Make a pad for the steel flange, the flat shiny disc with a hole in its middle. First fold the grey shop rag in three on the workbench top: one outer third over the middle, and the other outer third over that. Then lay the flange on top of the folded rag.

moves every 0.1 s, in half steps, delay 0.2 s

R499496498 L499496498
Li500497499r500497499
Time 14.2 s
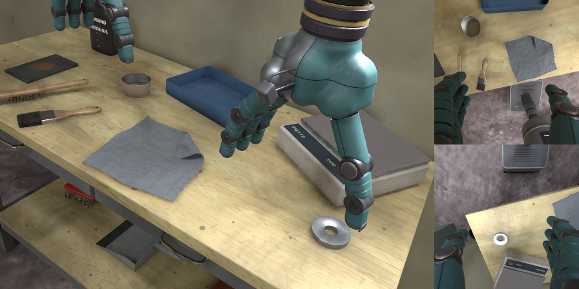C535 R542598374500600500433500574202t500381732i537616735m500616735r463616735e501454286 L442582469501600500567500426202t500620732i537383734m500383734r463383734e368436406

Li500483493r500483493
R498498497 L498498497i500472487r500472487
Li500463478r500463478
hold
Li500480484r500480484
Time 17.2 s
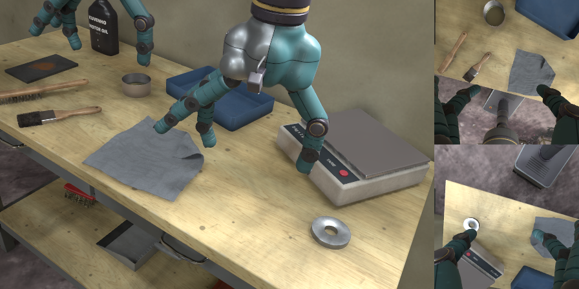C535 R527602397500600499404500527147t500406732i537664706m500581734r463664706e503463300 L445592474500600500596500473147t500594732i537336706m500419734r463336706e379442408

R458506559502464499500t500510500m500488500 L512534516502466499500t500490500m500512500
R457506560502464499500t500510500m500488500 L512536514502466499500t500490500m500512500
R455508558503464500500t500510500m500488500 L509536513503464500500t500489500m500512500
R455508558503464500500t500510500m500488500 L511536512503464500500t500490500m500512500e533534516
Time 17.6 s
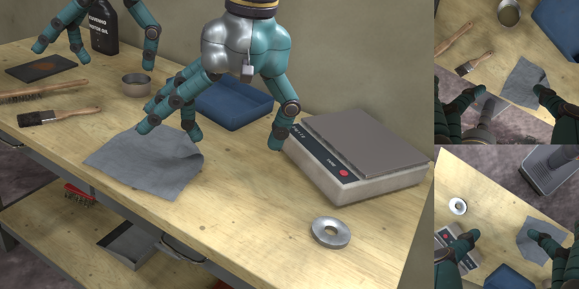C535 R518604410500600500400500500122t500416732i537664706m500566734r463664706e502468310 L448600478500600499600500500123t500585732i537336706m500434734r463336706e387447411

R457508557502466499500t500510500m500488500 L509536513502466499500t500490500m500512500e529534516
R455508558502466499500t500510500m500488500 L509536513502466499500t500490500m500512500e534536513
R457508557503464500500t500511500m500488500 L508536511503466500500t500489500m500512500e536536509
R457510557503464500500t500511500m500488500 L508536511503464500500t500488500m500512500
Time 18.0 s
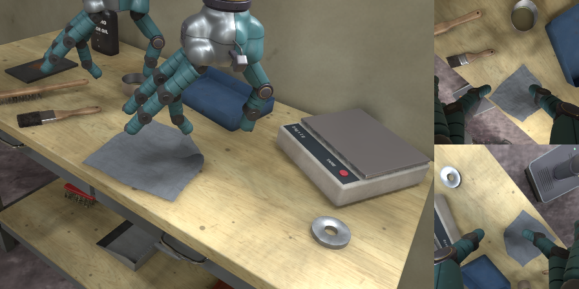C535 R509607423500600499404499473096t500427732i537664706m500552734r463664706e500475321 L450609481500600499596500527097t500573732i537336706m500448735r463336706e393453413

R457510557504466499500t500512500m500488500 L509536509502464499500t500488500m500512500
R456518556502464499500t500512500m500495500 L509538509502466499500t500488500m500510500e550538499
R459524553502464499500t500512500m500495500 L508536511503466500500t500488500m500505500e559540490
R461532552503464500500t500513500m500496500 L509534509503466500500t500488500m500503500e560540487
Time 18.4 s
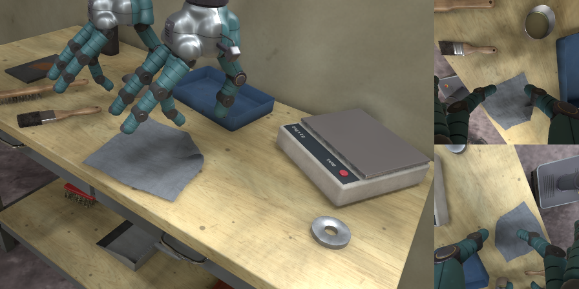C535 R500610436499600499415499448070t500439732i537664706m500537735r463664706e496482332 L452618484500600499585501553070t500560732i537336706m500462735r463336706e399460415

R466540546504466499500t500513499 L507534507503464500500t500488500e555542488
R468548542504466499500t500513499 L506530505503464500500t500488500e554540486
R473556534504466499500t500513500 L502528503503466500500t500487500e554542486
R478556528504468499500t500503499i500498502m500494498r500498502 L505522504503470500500t500497499i500501501m500505499r500501501e545538488
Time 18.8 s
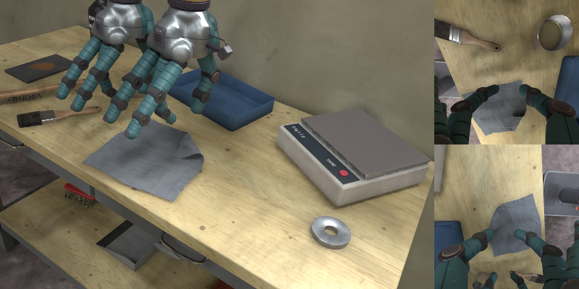C535 R492617448499600498432498426050t500453732i537664706m500532734r463664706e491493343 L454627487500600499568501574051t500547732i537336706m500468734r463336706e410467413

R483556522504476499500t500508498i500492507m500483495r500492507 L504520502503476500500t500492497i500507506m500516495r500507506e542540490
R487550516504486499500t500503500i500501500m500501500r500501500 L504516502503486500500t500496500i500499500m500499500r500499500e536536492
R491542509t500507499i500499501m500496499r500499501 L501514502t500493499i500502502m500506498r500502502e528532495
R495530503t500501501i500504496m500510503r500504496 L500510500t500501502i500496497m500491503r500496497e523530498
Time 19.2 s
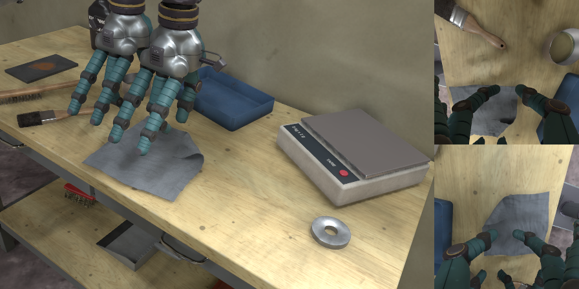C535 R486629455499600498451498413034t500463731i537662709m500525733r463662709e488504350 L455633488500600499548500587035t500537731i537338708m500474733r463338708e419473410

R497522502 L500506497t500500501e520526498
R498510501 L502502499
R499500498502500499500
hold
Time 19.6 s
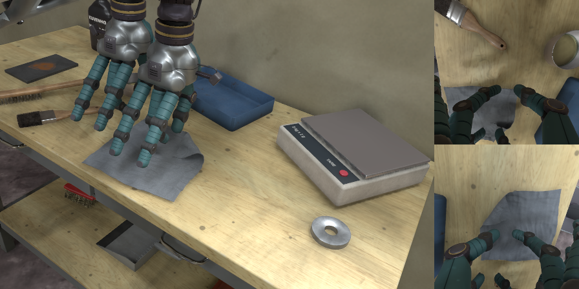C535 R485638457499600499453499412033t500467731i537663708m500528734r463663708e486509353 L455636489500600500547500588034t500534732i537336707m500472734r463336707e423477408

L498496497500500500500
hold
hold
L500494497
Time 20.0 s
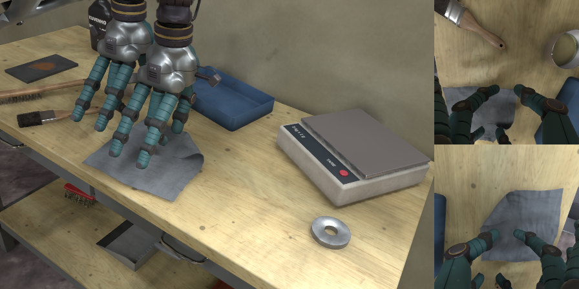C535 R485638457500600500453500412035t500467732i537664707m500530734r463664706e486509353 L455636489500600500547500588036t500534732i537335706m500469735r463335706e424477408

R501494494 L501492494
hold
L499494496
R499496496
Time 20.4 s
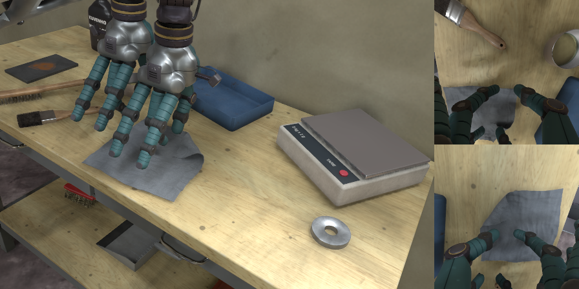C535 R485638457500600500453500412036t500467732i537664706m500530734r463664706e486509352 L456636489500600500547500588036t500534732i537335706m500469735r463335706e424477408

hold
Rt500501500m500499500
R498498497t500507500m500493500
R496502498t500503500m500499500
R494506499t500507498i500496504m500489496r500496504
R496508501t500502500i500501500m500497500r500501500
